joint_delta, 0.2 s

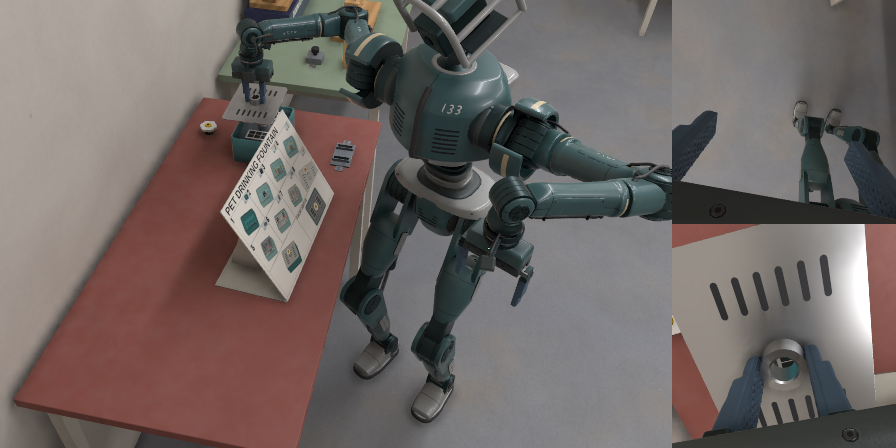R joints 100 139 -96 111 -96 94 -57, 84 -601 180, -1 2 -100, -49 87 2, 35. L joints 136 68 -120 110 -70 97 -142, 393 341 341, 0 0 -100, 0 -100 0, 110. Torso joints 440. Base. Camera 1210 628 1268, -56 -45 -70, -65 76 3

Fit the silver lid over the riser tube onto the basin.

R503527478525489485501466 L499499500500500499500500 B500500500
